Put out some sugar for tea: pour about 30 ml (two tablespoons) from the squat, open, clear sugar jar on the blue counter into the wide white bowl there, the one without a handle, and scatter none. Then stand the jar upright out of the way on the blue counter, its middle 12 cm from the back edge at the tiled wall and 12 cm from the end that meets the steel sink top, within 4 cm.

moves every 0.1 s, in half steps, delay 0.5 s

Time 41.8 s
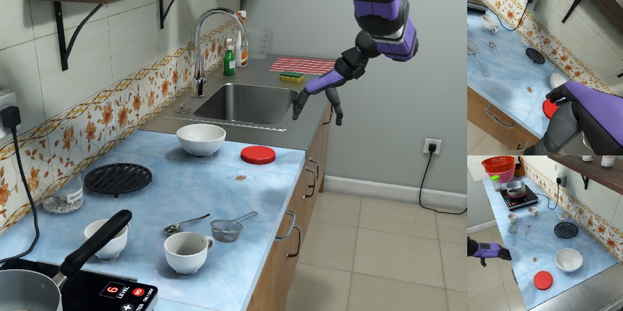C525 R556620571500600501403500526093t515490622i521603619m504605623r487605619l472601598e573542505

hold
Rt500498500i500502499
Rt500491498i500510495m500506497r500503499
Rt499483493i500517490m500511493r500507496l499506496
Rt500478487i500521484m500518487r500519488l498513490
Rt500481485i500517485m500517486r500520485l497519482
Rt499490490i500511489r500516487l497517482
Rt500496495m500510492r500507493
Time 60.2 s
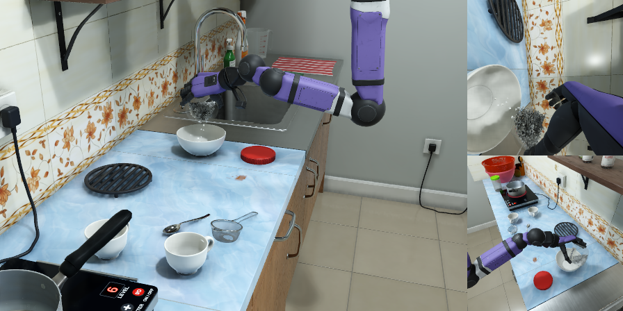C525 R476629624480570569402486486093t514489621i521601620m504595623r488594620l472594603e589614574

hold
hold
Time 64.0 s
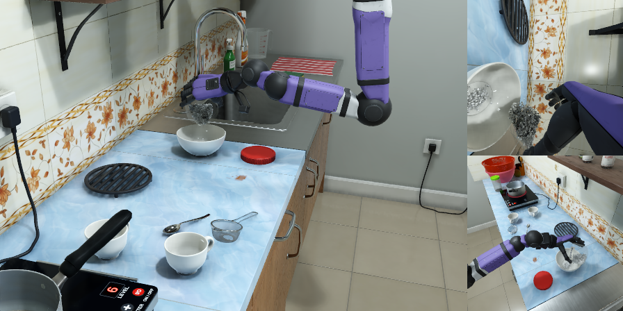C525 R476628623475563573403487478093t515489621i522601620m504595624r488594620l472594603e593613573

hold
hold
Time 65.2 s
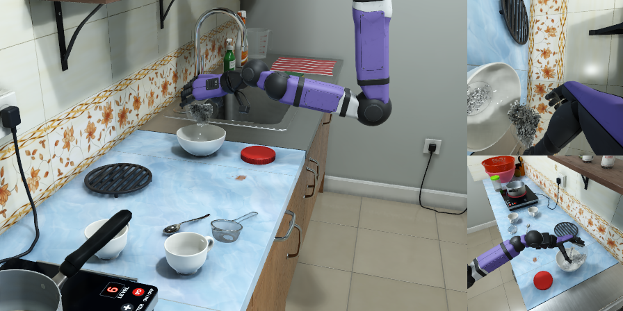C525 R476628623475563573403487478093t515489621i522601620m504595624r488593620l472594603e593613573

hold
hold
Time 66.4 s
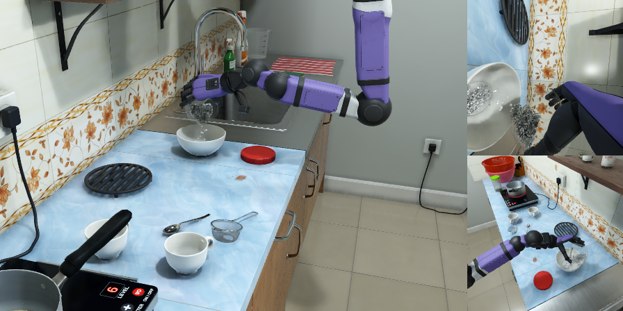C525 R476628623475563573403487478093t515489621i522601620m504595624r488593620l472594603e593613573

hold
hold
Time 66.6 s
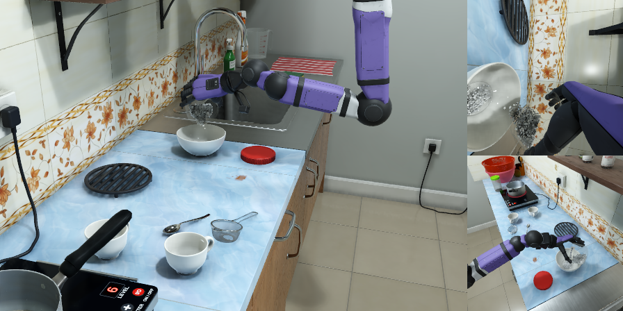C525 R476628623475563573403487478093t515489621i522601620m504595624r488593620l472594603e593613573

hold
hold
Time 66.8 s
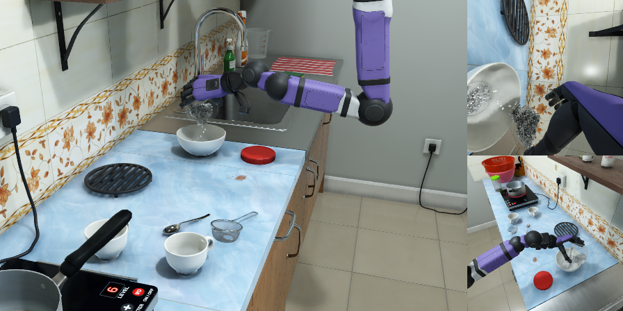C525 R476628622474562574404486477093t515489621i522601620m504595624r488593620l472594603e594613573

hold
hold
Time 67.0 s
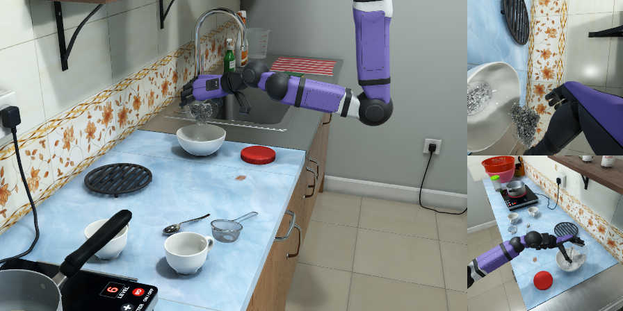C525 R476628622473562574404486477093t515489621i522601620m504595624r488593620l472594603e594613573

hold
hold
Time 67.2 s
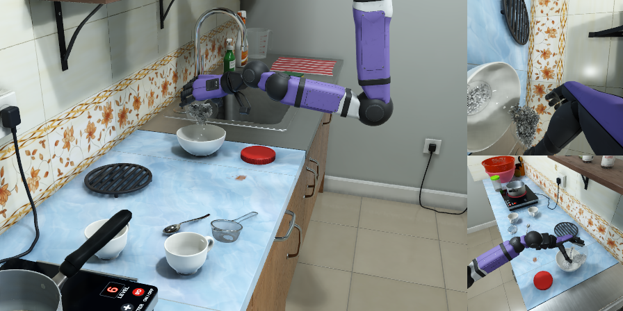C525 R476628622473562574404486477093t515489621i522601620m504595624r488593620l472594603e594613573

hold
hold
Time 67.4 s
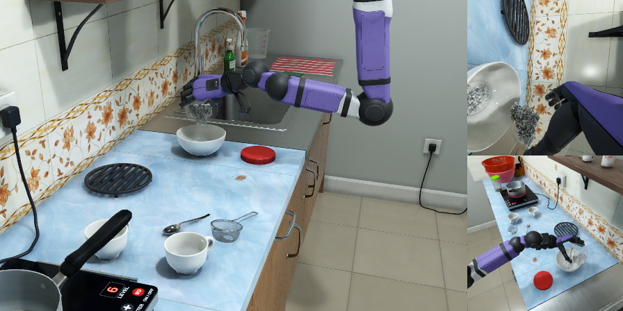C525 R476628622473562574404486477093t515489621i522601620m504595624r488593620l472594603e594613573

hold
hold
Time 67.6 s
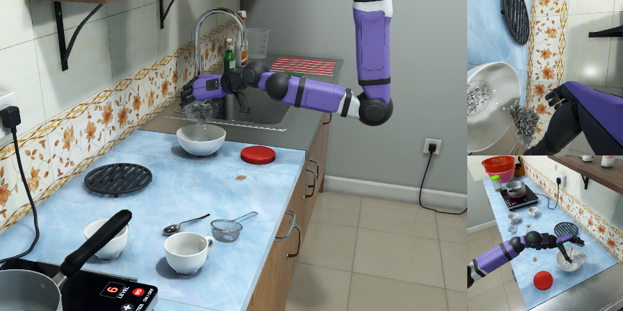C525 R476628622473562574404486477093t515489621i522601620m504595624r488593620l472594603e594613573

hold
hold
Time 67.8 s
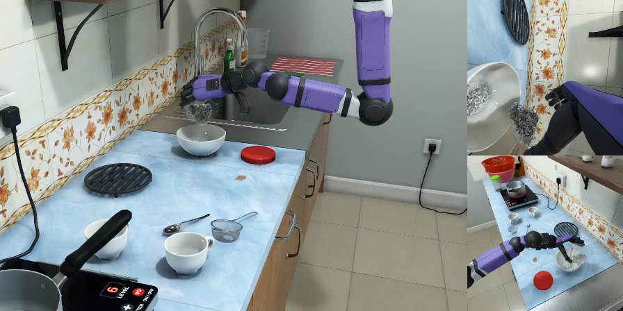C525 R476628622473562574404486477093t515489621i522601620m504595624r488593620l472594603e594613573

hold
hold
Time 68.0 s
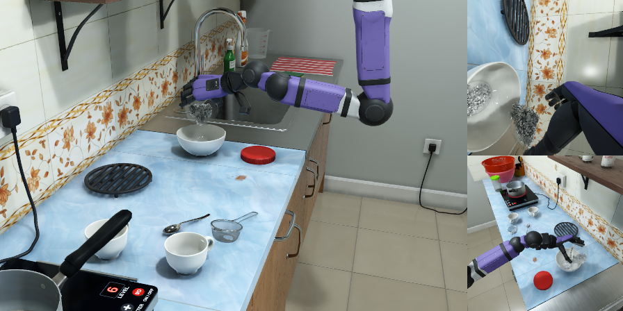C525 R476628622473562574404486477093t515489621i522601620m504595624r488593620l472594603e594613573

hold
hold
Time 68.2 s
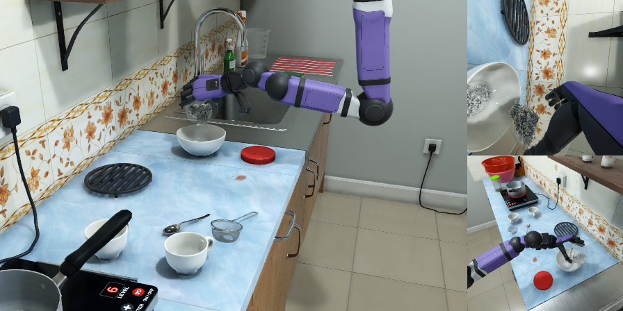C525 R476628622473562574404486477093t515489621i522601620m504595624r488593620l472594603e594613573

hold
hold
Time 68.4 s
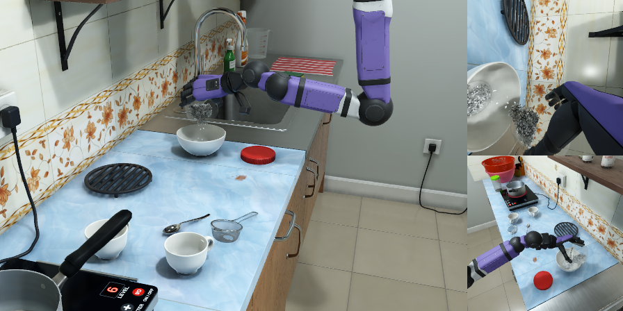C525 R476628622473562574404486477093t515489621i522601620m504595624r488593620l472594603e594613573

R501500506488510499500
R503500512477518497500
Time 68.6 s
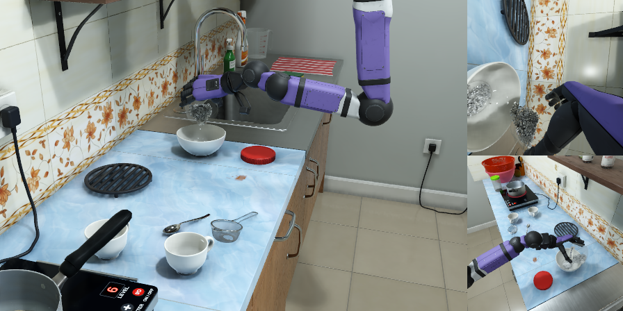C525 R476628622473562574404486477093t515489621i522601620m504595624r488593620l472594603e594613573

R500500515472520497500
R505502515471520498500
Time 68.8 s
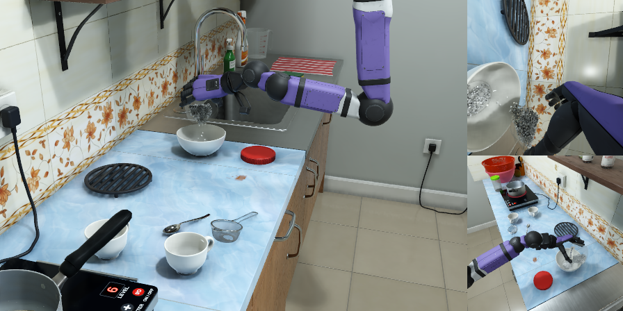C525 R476628622473562574404486477093t515489621i522601620m504595624r488593620l472594603e594613573

R507502515471518504500
R506504513475518507500
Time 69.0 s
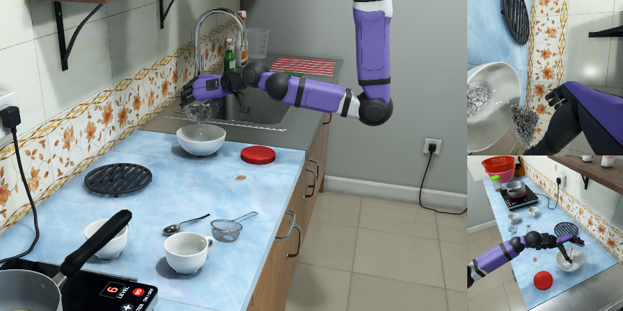C525 R476628623474563573403486478093t515489621i522601620m504595624r488593620l472594603e594613573

R506504508485512505500
R499500503495504502500
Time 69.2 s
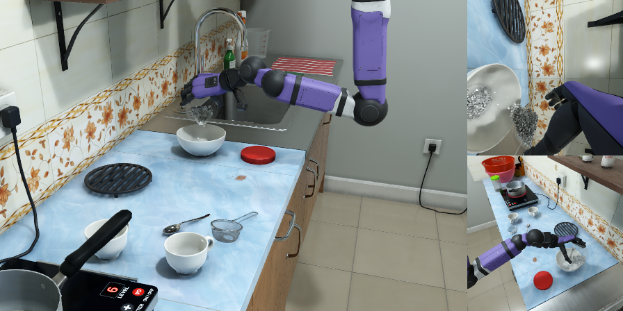C525 R476629624482572567402486489093t515489621i522601620m504595624r488593620l472594603e589614574

hold
Rt499523502r501496501
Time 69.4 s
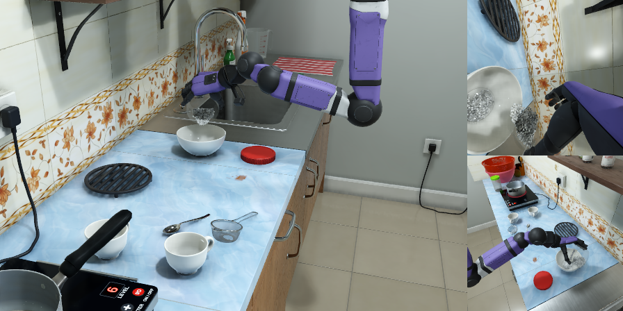C525 R477629625485577561401484495093t514489621i522601620m504595624r488593620l472594603e587614574

hold
hold
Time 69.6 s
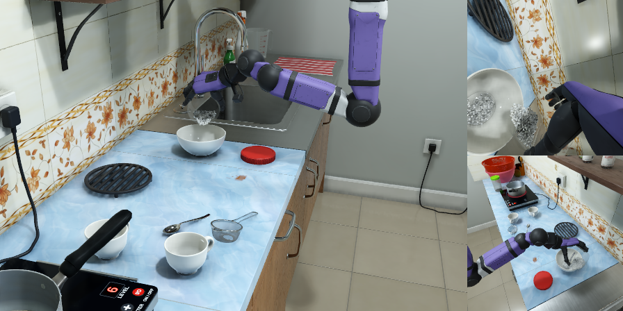C525 R478630626486582555402482503093t514489621i522601620m504595624r488593620l472594603e586614573

R486494502493504508500
R469490503485508515500
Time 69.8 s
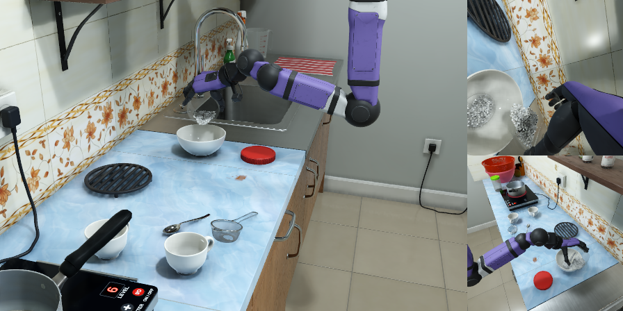C525 R478630626486583554402481504093t514489621i522601620m504595624r488593620l472594603e586614573

R454488505480510518500m499490500r500497500
R451490504474510520500
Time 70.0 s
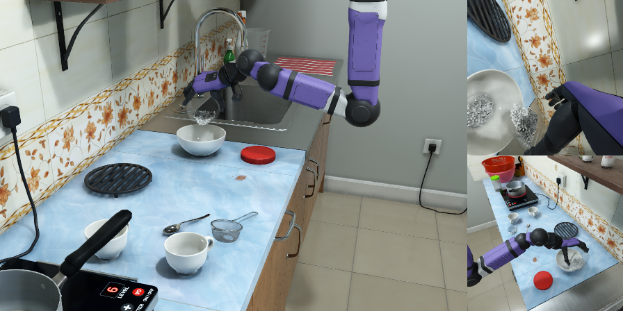C525 R478630626486583555402481504093t515489621i522601620m504595624r488594620l472594603e586614573

R450488505470508522500
R454492505470506520500
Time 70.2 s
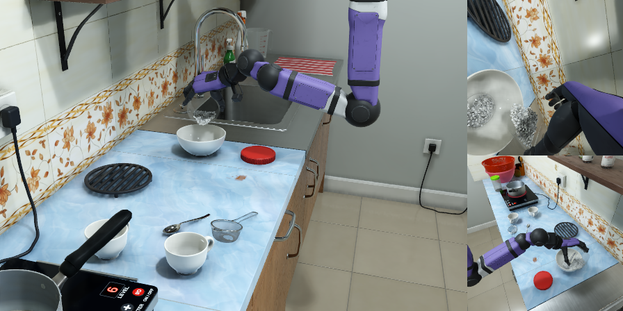C525 R478630626486583554402481504093t515489621i522601620m504595624r488594621l472594603e586614573

R454496505469506518500
R457498506468504517500r501496501
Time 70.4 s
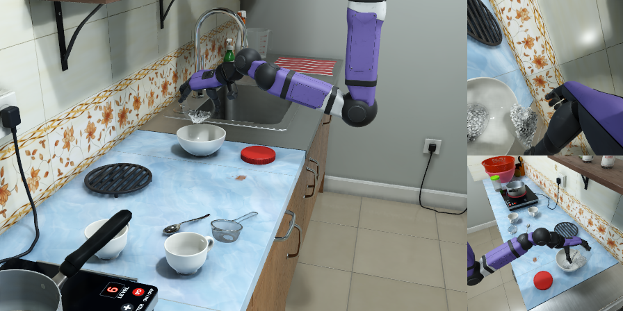C525 R473629627482585549404475509093t515489621i522601620m504595624r488594621l472594603e584614574

R461500506465504516500
R466504507465504514500
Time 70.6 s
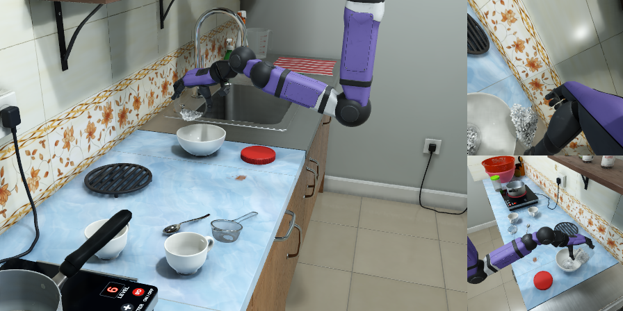C525 R466628627476589538407467517093t515489621i522601620m504595624r488594620l472594603e579614575

R467506504465502514500
R468506506466502513500
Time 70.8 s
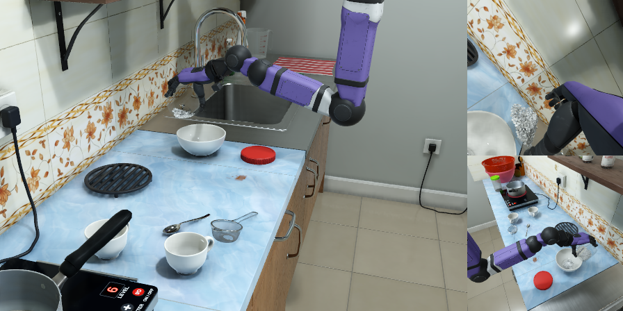C525 R462627627471591531409464521093t515489621i522601620m503595624r488594620l472594603e577614576

R470510507466502511500m501490500r500497500
R472514506463502510500
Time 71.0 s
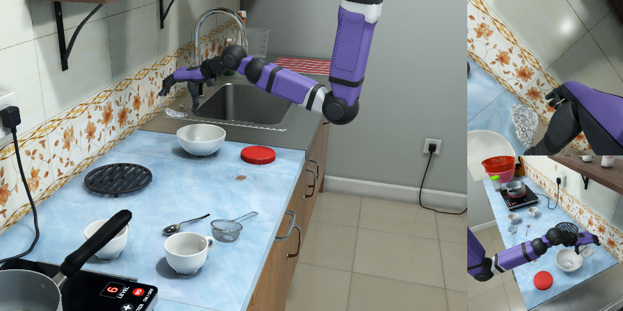C525 R457627627467592520412462527093t515489621i522601620m503595624r488594621l472594603e573614578

R475514507462502508500
R476516506464502507500
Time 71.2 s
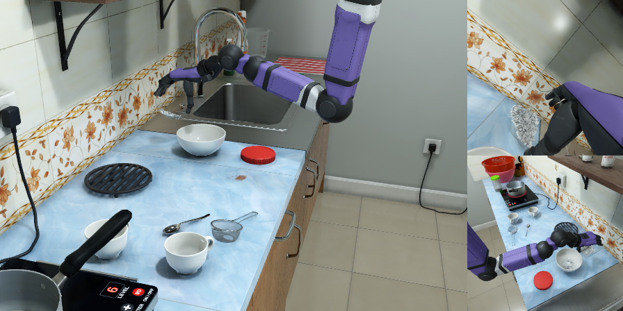C525 R453628627462592508414462533093t515489621i522601620m503595624r488594621l472594603e569614580

R479518507464504507500
R481520506464504507500
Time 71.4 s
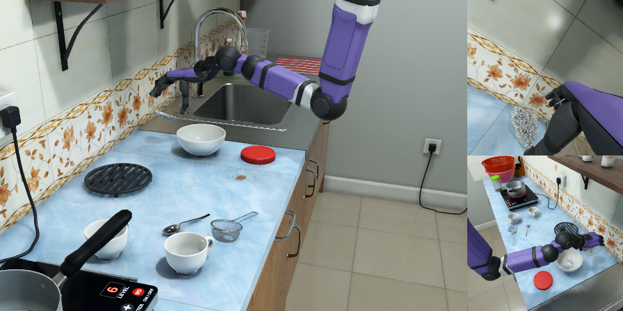C525 R450629628458591497416463539093t514489621i522601620m503595624r488594621l472594603e566613583

R482522508463502506500
R483526506465502505500
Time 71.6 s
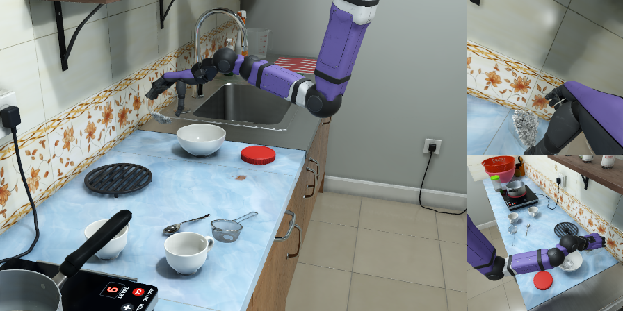C525 R447630628455588484417465544093t514489621i522601620m504595624r488594620l472594603e563613587

R485528507465502505500
R489530505465502505500
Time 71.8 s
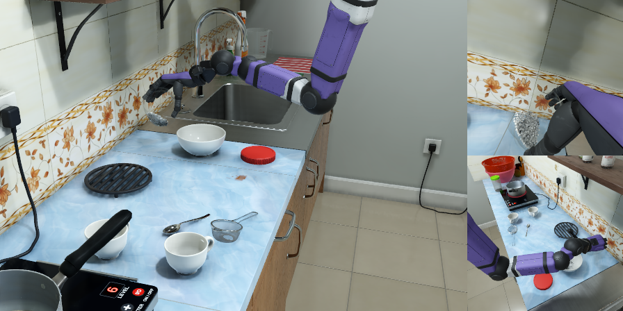C525 R444632628453584473418470549093t514489621i522601620m504595624r488594620l472594603e560612590

R490530507464502503500
R491534504464502503500
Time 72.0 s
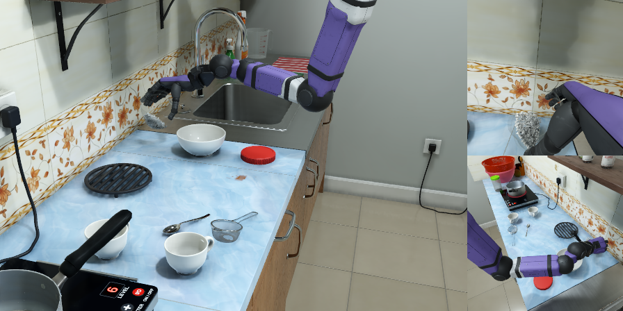C525 R442634628450578462420475554093t514489621i522601620m504595624r488594620l472594603e558611593

R493536503470502502500
R495536504478502501500
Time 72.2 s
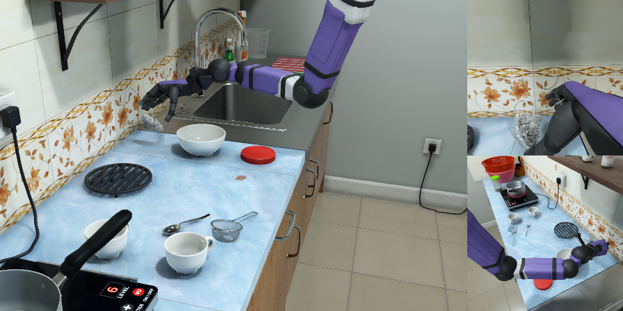C525 R440638628448569450421483558093t514489621i522601620m504595624r488594620l472594603e555609598

R496538502487500501500
R497538499t501522502i499488503r501496501
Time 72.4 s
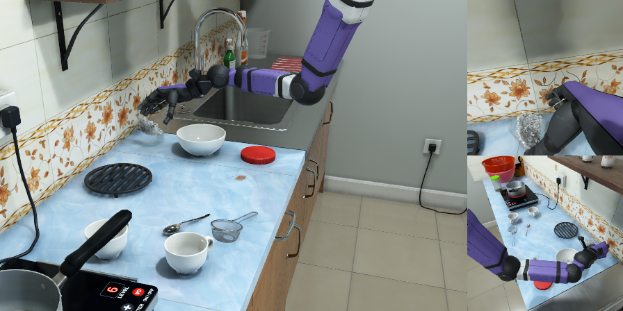C525 R439641629447561441421490561093t514489621i522601620m504595624r488594620l472594603e553607601

R497524499
R500510500
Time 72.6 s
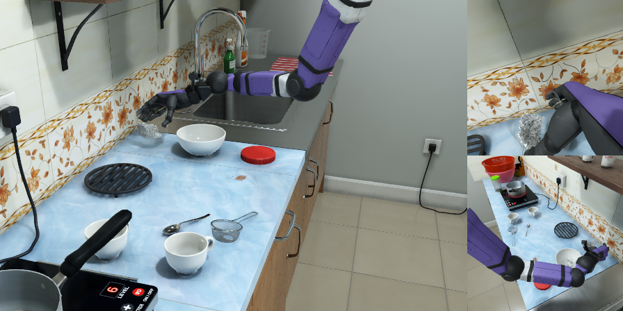C525 R438644629446555436421495562093t514489621i522601620m504595624r488594620l472594603e551607603

hold
Rr500498500
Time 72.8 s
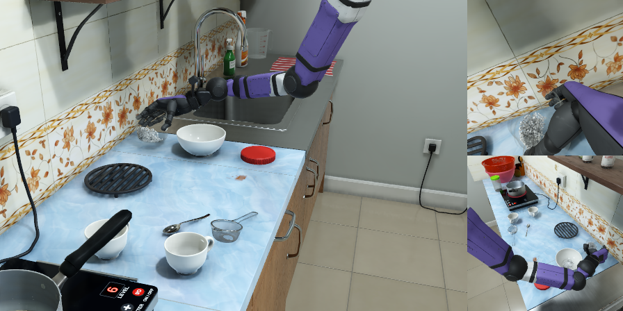C525 R437647629446550432422499562093t514489621i522601620m504595624r488594620l472594603e549605605

hold
hold
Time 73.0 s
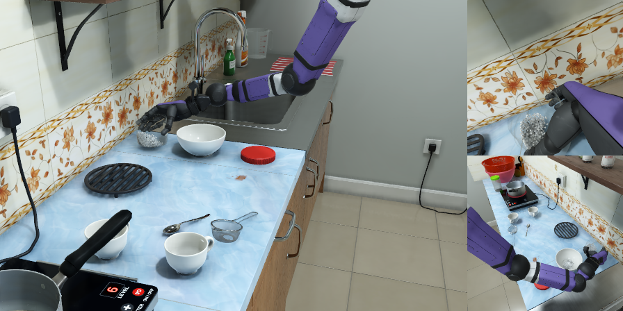C525 R437651629446549432422500562093t514489621i522601620m504595624r488594621l472594603e548604607

R500506500
R500510500
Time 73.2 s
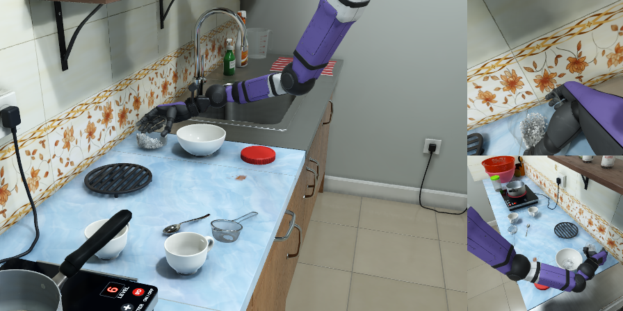C525 R437652629446549432422499562093t515489621i521601620m504595624r488594621l472594603e548604607

R500510500t499523502r500496500
R498510501
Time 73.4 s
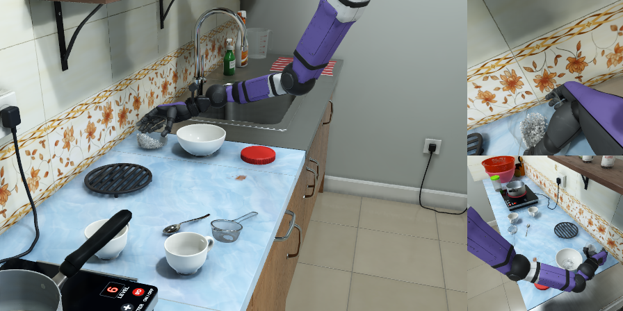C525 R437652629446549432422499562093t515489621i521601620m504595624r488594621l472594603e548604607

R500500500
hold
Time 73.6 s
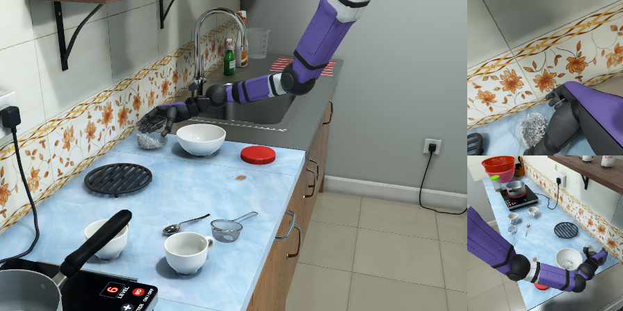C525 R437652629446549432422500562093t515489621i521601620m504595624r488594620l472594603e547604608

R501500497
hold
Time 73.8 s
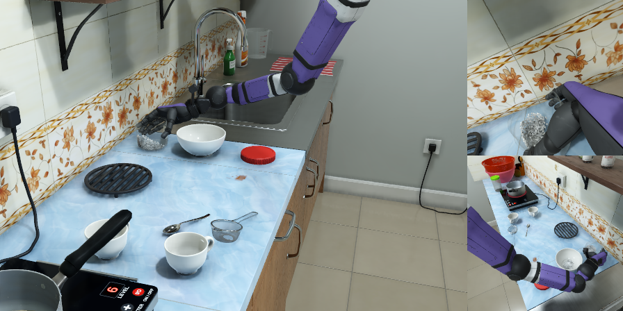C525 R437653629446549432422500562093t515489621i521601620m504595624r488594620l472594603e547603608

hold
hold
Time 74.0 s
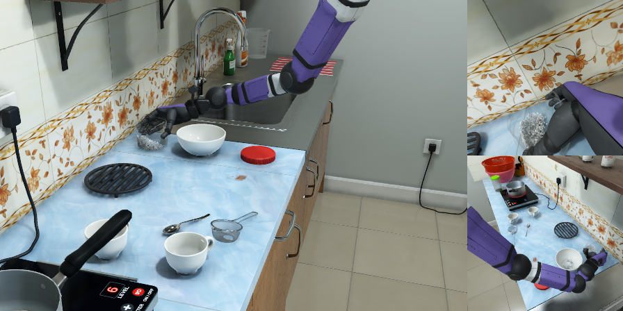C525 R437653629446549432422499562093t516489621i522601620m504595624r488593620l472594603e547603608

Rt498519502i499490503m500492500
Rt499508501i500496501m500497500r500498500
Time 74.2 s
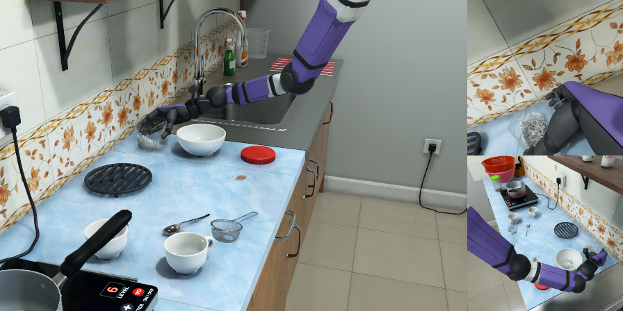C525 R437653629446549432422499562093t515489621i521601620m504595624r488593620l472594603e547603608

Rt500499500i500501500m500501500r500501500
Rt500498499i500502499m500502500r500502500l500502499
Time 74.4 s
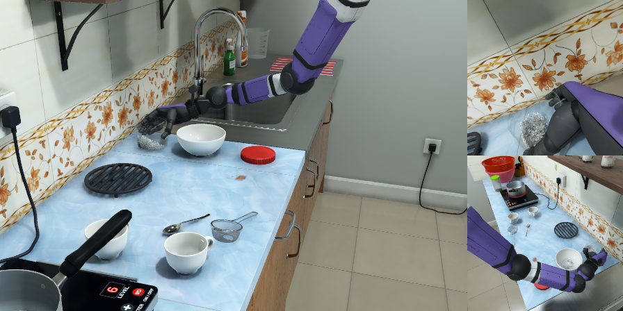C525 R437653629446549432422499562093t515489621i521601620m504595624r488593620l472594603e547603608

Rt500497498i500502499m500503500r500502500l500503499
Rt500496497i500503498m500504500r500504500l500504498
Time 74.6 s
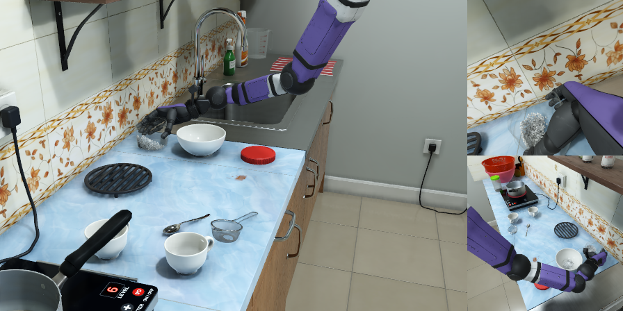C525 R437653629446549432422499562093t515489621i521601620m504595624r488593620l472594603e547603608

Rt500491495i500511493m500516494r500517495l500509495
Rt500490496i500514492m500517493l500514491
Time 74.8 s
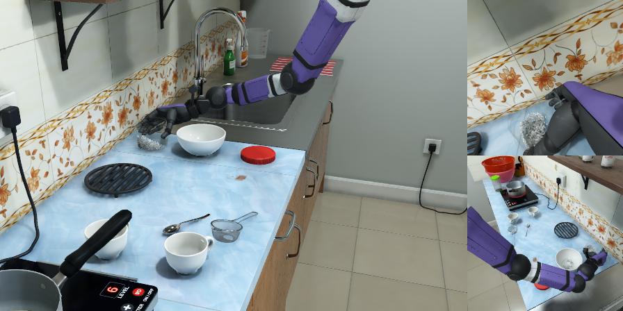C525 R437653629446549432422499562093t515489621i522602620m504596624r488594620l472594603e547603608

Rt498495498i500509494r500513495
Rt500499499i500502498m500506497r500508496
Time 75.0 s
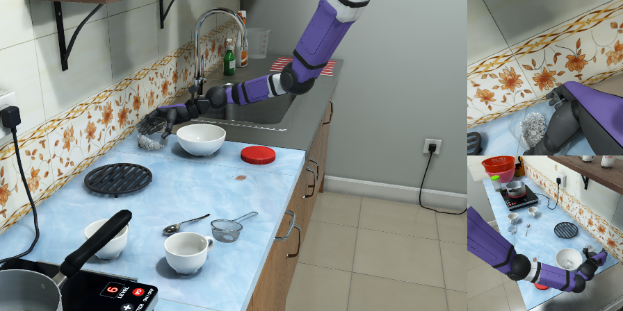C525 R437653629446549432422499562093t515487621i522603619m504597624r488595620l472594602e547603608

Rt500501500l500504496
R507492510m500501499
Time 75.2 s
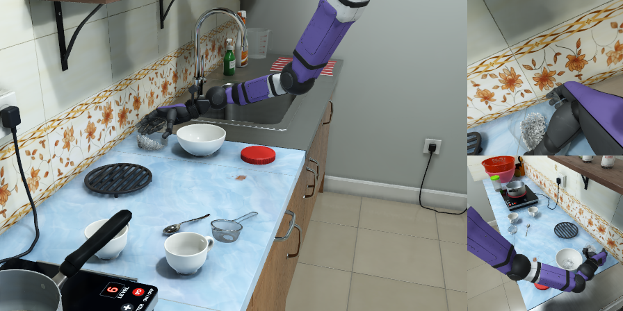C525 R437653629446549432422500562093t515485619i522605618m504600624r487598620l472597601e547603608

R520480524m500501499
R531466541
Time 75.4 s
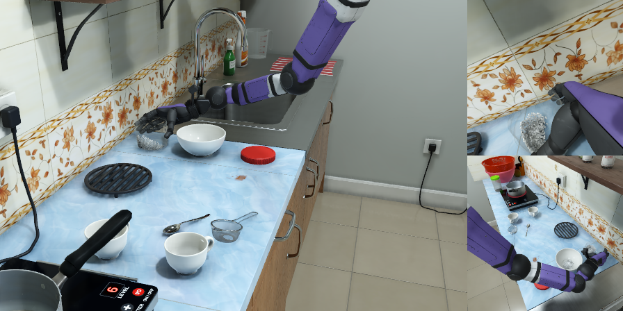C525 R437653629446549432422500562093t515477616i522615613m504613618r487611616l472606595e547603608

R540454550
R542444555
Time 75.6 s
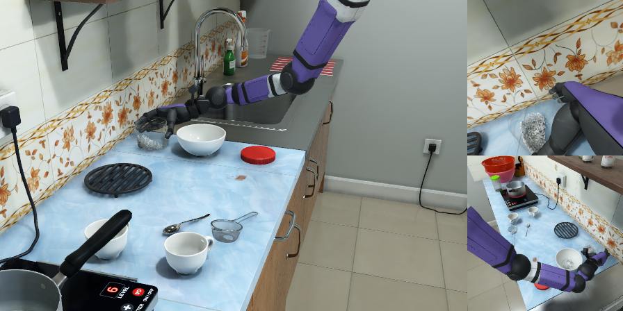C525 R437653629446549432422500562093t515478616i522616612m504616617r487615614l472610592e547603608

R542438554
R534442542
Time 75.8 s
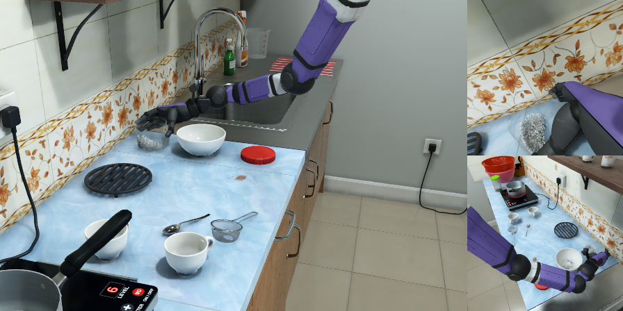C525 R439651632446549432422499562093t515478616i522615612m504616616r487617613l472612591e548604608

R525452531
R514470516
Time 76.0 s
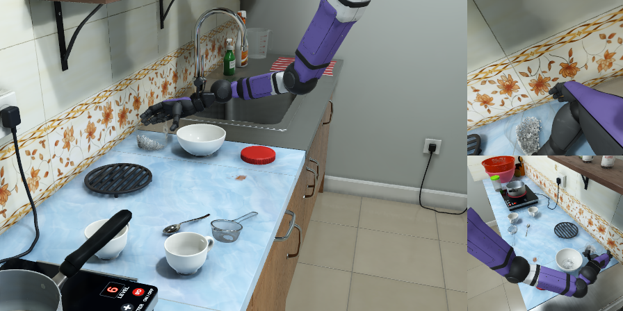C525 R442648635446549432422499562093t515478616i522615612m504617616r487617613l472612590e549604609

hold
hold
